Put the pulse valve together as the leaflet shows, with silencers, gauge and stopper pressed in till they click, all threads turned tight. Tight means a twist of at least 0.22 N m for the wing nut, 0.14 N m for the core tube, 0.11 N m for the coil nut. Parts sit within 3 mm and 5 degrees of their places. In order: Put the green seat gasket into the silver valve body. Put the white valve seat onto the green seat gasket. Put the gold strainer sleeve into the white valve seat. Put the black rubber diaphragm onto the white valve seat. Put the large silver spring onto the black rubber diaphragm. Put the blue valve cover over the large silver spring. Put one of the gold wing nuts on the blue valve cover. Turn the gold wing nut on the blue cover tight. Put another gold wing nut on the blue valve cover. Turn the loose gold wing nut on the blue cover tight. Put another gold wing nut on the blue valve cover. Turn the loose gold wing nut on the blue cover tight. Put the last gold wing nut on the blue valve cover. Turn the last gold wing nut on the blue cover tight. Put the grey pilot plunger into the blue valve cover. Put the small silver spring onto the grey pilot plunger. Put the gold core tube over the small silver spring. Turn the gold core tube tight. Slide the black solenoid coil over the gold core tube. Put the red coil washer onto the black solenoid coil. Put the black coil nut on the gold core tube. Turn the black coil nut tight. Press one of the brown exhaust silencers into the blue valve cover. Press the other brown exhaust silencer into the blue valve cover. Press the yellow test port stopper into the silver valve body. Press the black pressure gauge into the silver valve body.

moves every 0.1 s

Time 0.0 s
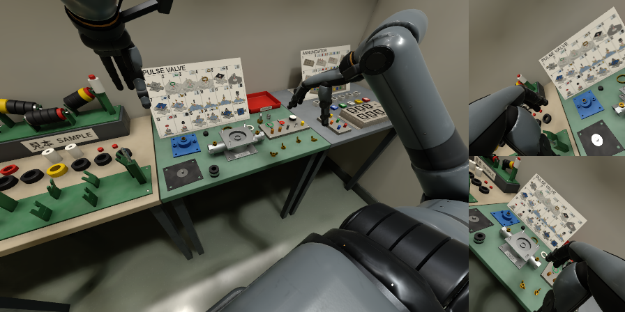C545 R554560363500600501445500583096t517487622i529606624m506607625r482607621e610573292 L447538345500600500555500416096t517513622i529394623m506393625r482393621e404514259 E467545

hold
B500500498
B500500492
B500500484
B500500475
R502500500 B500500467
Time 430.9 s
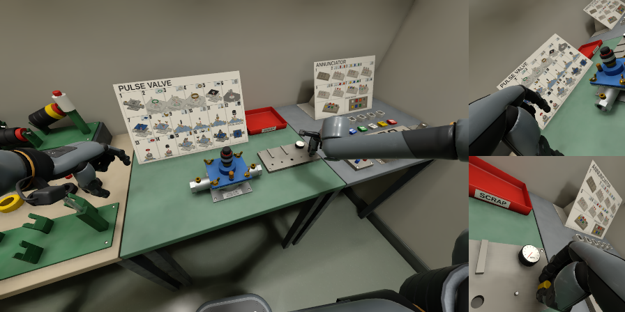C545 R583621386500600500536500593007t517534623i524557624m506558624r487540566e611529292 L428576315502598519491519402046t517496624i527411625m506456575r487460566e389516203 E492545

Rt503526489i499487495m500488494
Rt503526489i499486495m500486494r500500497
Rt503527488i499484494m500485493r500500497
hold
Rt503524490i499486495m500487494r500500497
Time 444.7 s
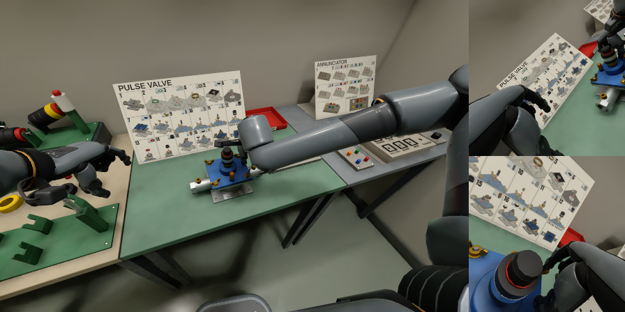C545 R509604359500600501502499600023t517522623i526579626m506544575r487540567e591523308 L428577315502598518491519402046t517496624i527411625m506456575r487460566e389516202 E492545

Ri497463488
Ri497462487
R503501489 L501498495
R503501489
Ri497463487
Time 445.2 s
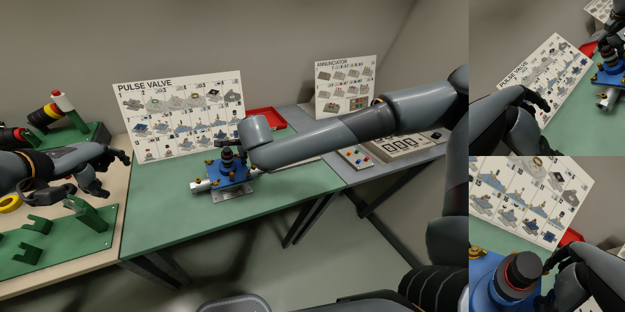C545 R509604359500600502502498600022t517522623i526577626m506544575r487540567e591523308 L428577315502598518491519402046t517496624i527411625m506456575r487460566e389516202 E492545

R504501486
R504501484
R504501484
R504501484
hold
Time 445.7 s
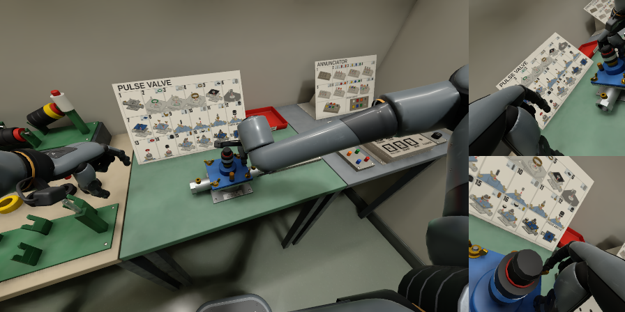C545 R509604358500600502503498600022t517522623i526578626m506544575r487540567e591523308 L428577315502598518491518402046t517496624i527411625m506456575r487460566e389516201 E492545

hold
hold
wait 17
R502501494
R500501502
R500501504
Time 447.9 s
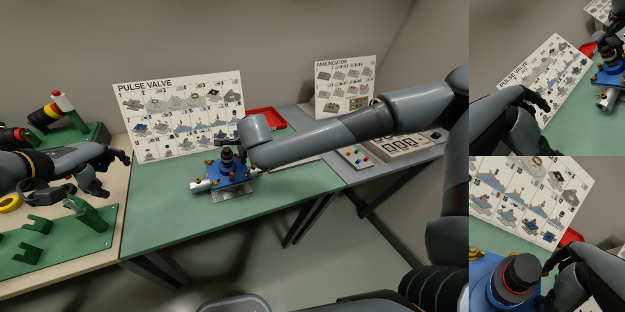C545 R508605361500600501503499600019t517522623i526571625m506544575r487540567e590523309 L428577315502598519491519402046t517496624i527411625m506456575r487460566e389516202 E492545

R500500503
R500497500
R500493498i498478490
R500488497i499481491
R500484496i499484493 L501498497
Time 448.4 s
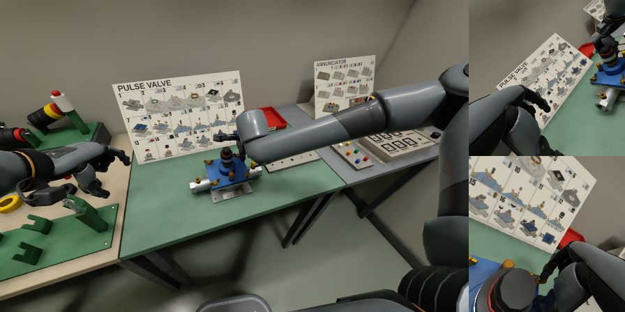C545 R508603364500600500503500600013t517522623i525560622m506544575r487540567e589523310 L428577315502598519491519402046t517496624i527411625m506456575r487460566e389516202 E492545

R500483495i499487494e502490495
R500485496i499492496
Ri501514506
R500498501i502521508
Ri502519506
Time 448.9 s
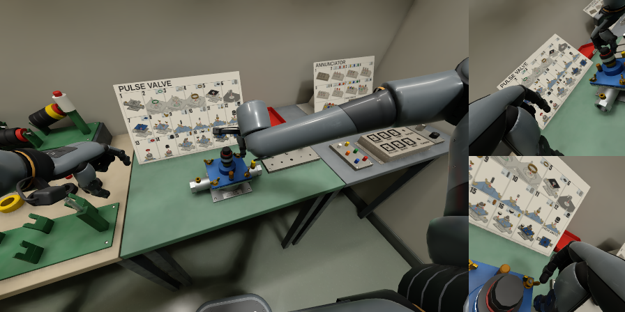C545 R508598364500600501502499600013t517522623i525560622m506544575r487540567e589520309 L428577315502598519491519402046t517496624i527411625m506456575r487460566e389516204 E492545

Ri501511502
hold
hold
R499499500
hold
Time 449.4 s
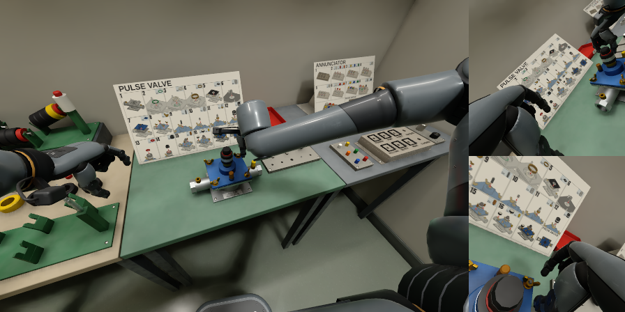C545 R508598364500600501502499600018t517522623i526570624m506544575r487540567e589520309 L428577315502598519491519402046t517496624i527411625m506456575r487460566e389516204 E492545

hold
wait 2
Rt500496501i500505502m500500504
Rt500486502i502517503m500505522
Rt500475501i502525501m500529543
Rt500473499i503529497m500552543
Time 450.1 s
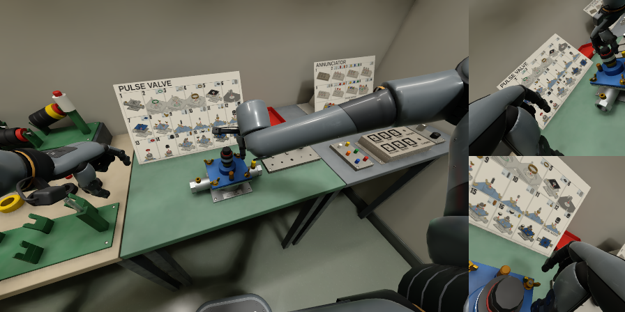C545 R508598363500600501502499600041t517509625i527586627m506549599r487540567e589520309 L428577315502598519491519402046t517496624i527411625m506456575r487460566e389516203 E492545

Rt500478497i502520496m500553526
Rm500538507
Rt500494498m500519500
hold
hold
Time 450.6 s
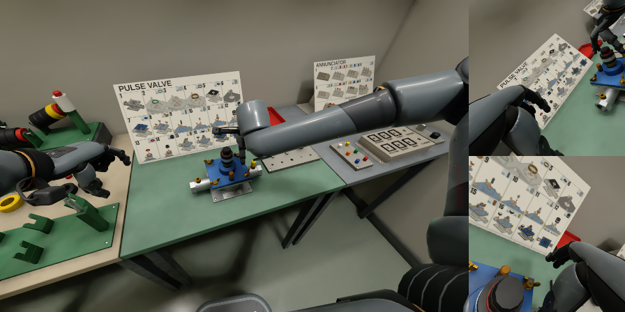C545 R508598363500600501502499600096t517488622i529606623m506607625r487540567e589520309 L428577315502598519491519402046t517496624i527411625m506456575r487460566e389516203 E492545

hold
hold
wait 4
R509496504500498500500t500510502i500497501m500496500
R519493509500495500500t500516502i499491501m500490500
R532498515500493500500t500517501i499489501m500488500
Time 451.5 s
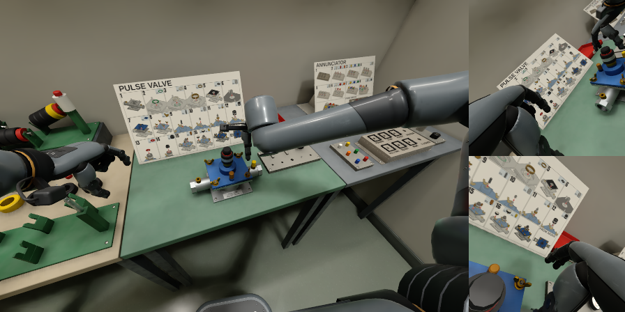C545 R513596366500600501497499600085t517498624i528599625m506601625r487540567e593520307 L428577315502598519491519402046t517496624i527411625m506456575r487460566e389516203 E492545

R540505519500491500500t500513500i499488500m500489500
R544510521499490500500t500506500i499489500m500488500e525505480
R546512523500490500500t500506500i499488500m500488500e521504481
R545512522500490500500t500508500i500499500m500499500
R545512522500490500500t501518498i500497500m500498499r500500498
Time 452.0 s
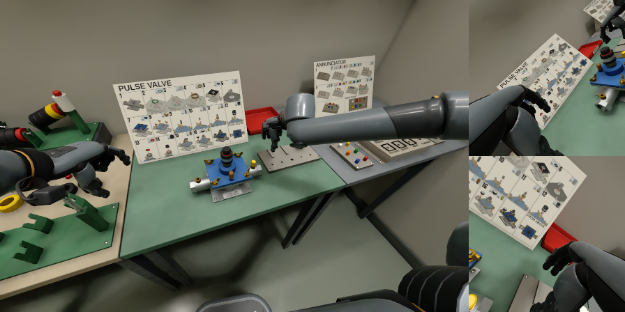C545 R536601378500600500479500598058t517512624i527586625m506588625r487540567e605523297 L428576315502598519491519402046t517496624i527411625m506456575r487460566e389516203 E492545

R545512522500490500500t500501500i500497500m500496500r500500499
R546512522500490500500t500506500i499494500m500493500r500500499
R545512522500490500500t499492501i500497500m500496500r500500501
R545511522501490500500t500495500e500500500
R543511521501491500500
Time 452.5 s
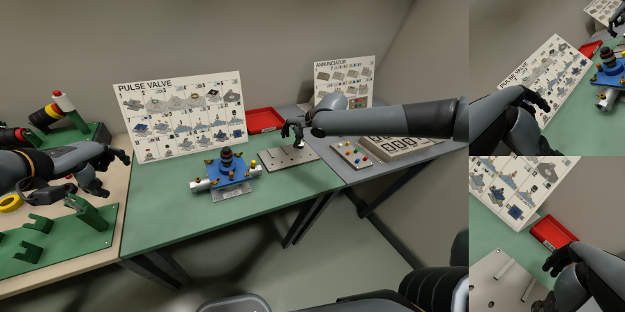C545 R560608390499600500461500592052t517513624i527582625m506582624r487540567e608525294 L428576315502598519491519402046t517496624i527411625m506456575r487460566e388516203 E492545

R540510520500491499500
R534509516500492499500
R525507512500494499500
R514504506
R504501502500499500500
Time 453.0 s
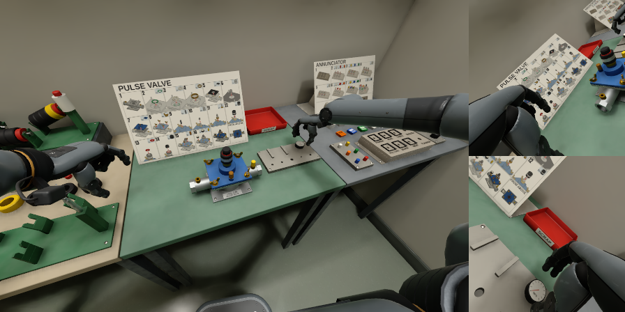C545 R573612397500600500452500588054t517511623i527582625m506582624r487541567e607529297 L428576315502598519491519402046t517496624i527411625m506456575r487460566e388516203 E492545

hold
hold
R499505500
R499511500
R499516500
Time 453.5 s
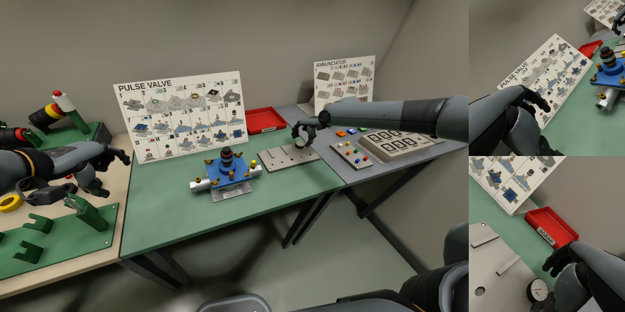C545 R573615397500600500452500588054t517511623i527582625m506582624r487541567e607530298 L428576315502598519491519402046t517496624i527411625m506456575r487460566e389516203 E492545

R499516499
R499513499
R500509500
R500506500
R500502500
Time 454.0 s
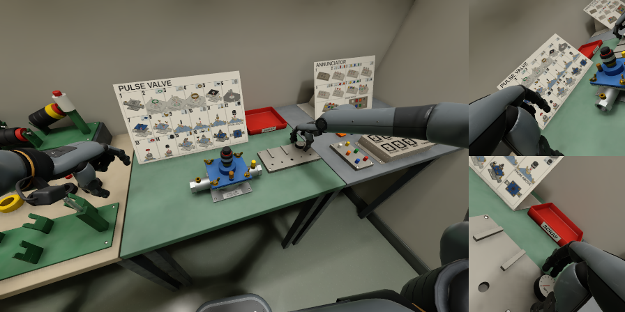C545 R573620397500600500452500588054t517511623i527582625m506582624r487541567e606532300 L428576315502598519491519402046t517496624i527411625m506456575r487460566e389516203 E492545

hold
hold
Rt500506500i499495500m500495500
Rt500512500i499489500m500489500
Rt500512500i499488500m500488500
Rt500503500i500498500m500499500
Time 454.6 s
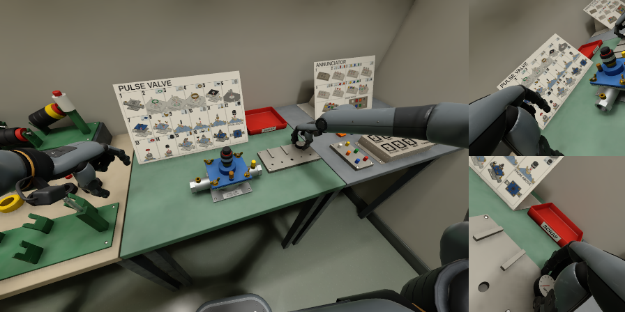C545 R573620397500600500452500588035t517521624i526571625m506573625r487541567e606532299 L428576315502598519491519402046t517496624i527411625m506456575r487460566e389516203 E492545

Rt501513497i500495498m500495498r500500498
Rt502526493i499489497m500489496r500500497
Rt503533488i499484495m500484494
Rt503531490i499484496m500484495r500500497
Rt504532488i499482495m500482494r500500497
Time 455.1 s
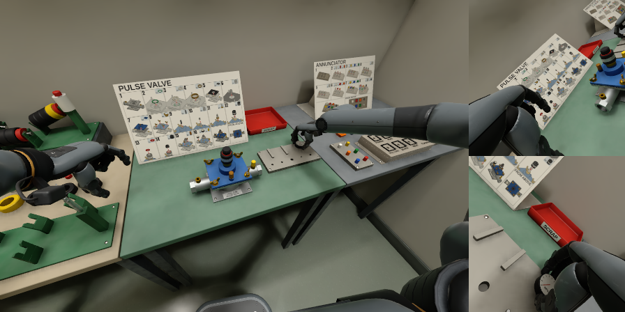C545 R573620397500600500452500588031t516524623i526571624m506573624r487541563e606532300 L428576315502598519491519402046t517496624i527411625m506456575r487460566e389516203 E492545

hold
Rt504531489i499483496r500500497
Rt503529490i499484496m500484495
Rt503527492i499486497m500485496r500500497
R500498500t503523493i499488497m500488496r500501497
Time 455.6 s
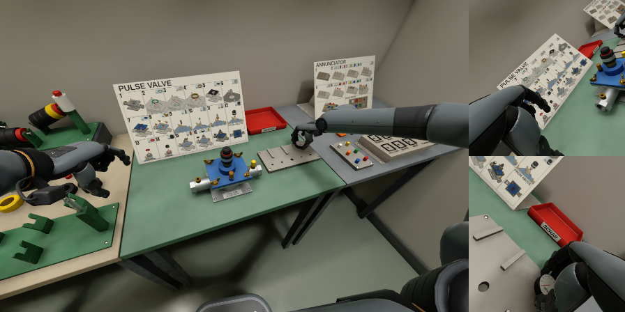C545 R573620397500600500452500588031t516524623i526571624m506573624r487541559e606532299 L428576315502598519491519402046t517496624i527411625m506456575r487460566e389516203 E492545

R500496500t503520495i499489498m500489497
R500494500t502518496i499490498m500490497
R500492500t502516496i499491498r500501499e500496499
R496488497i499492498m500491497e501493497
R488483493e502488494
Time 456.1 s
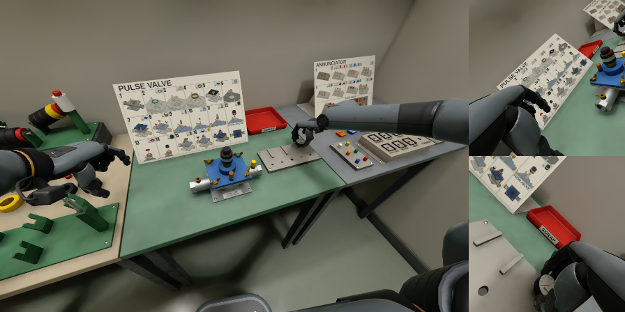C545 R572616396500600500452500588032t517523623i526571624m506572624r486542557e607530298 L428576315502598519491519402046t517496624i527411625m506456575r487460566e388516203 E492545

R478478488t502520495i499490498m500490497r500501500e502485492
R468476483t502522493i499489497m500488496e503485490
R461475480500500501500t502524493i499488497e503485489
R458474478
R459475478m500487496
